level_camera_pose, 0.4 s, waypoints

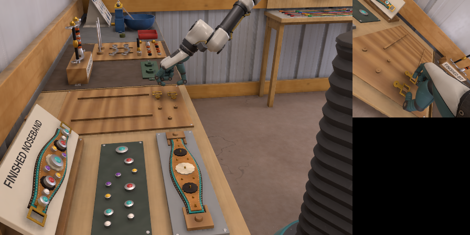R -22 457 1144, -4 100 -1, -98 -4 -20, 26, tips 16 18 107, 16 76 108, 6 44 74, -10 40 66, -21 39 59. Base. Camera 498, 0 46 89, 100 0 0
R495614536496600499402496480026t500500500i500500500m500500500r500500500l500500500 B500500500

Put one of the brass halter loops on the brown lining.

R496624535497600499402496482026t499500500
